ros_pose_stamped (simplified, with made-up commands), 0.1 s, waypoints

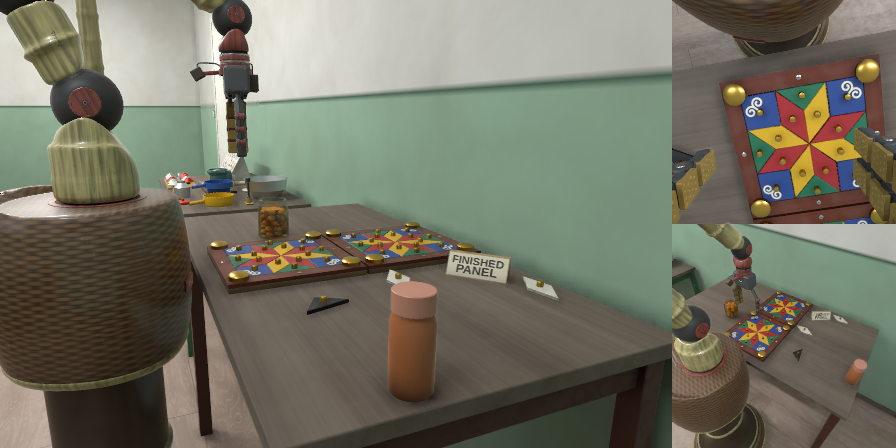R 310 90 284, 1 -2 -100, -19 98 -2, 115. Base. Camera 456 -997 371, 6 97 -23, 100 -6 0
pose: {position: {x: 0.3099, y: 0.0901, z: 0.2843}, orientation: {x: -0.096, y: 0.995, z: -0.008, w: 0.005}}
gripper: {position: 0.1145}
base: {forward: 0.0000, left: 0.0000, turn_left: 0.000}

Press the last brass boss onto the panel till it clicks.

pose: {position: {x: 0.3109, y: 0.1391, z: 0.3231}, orientation: {x: -0.097, y: 0.995, z: 0.000, w: 0.000}}
gripper: {position: 0.1316}
base: {forward: 0.0003, left: -0.0009, turn_left: 0.000}
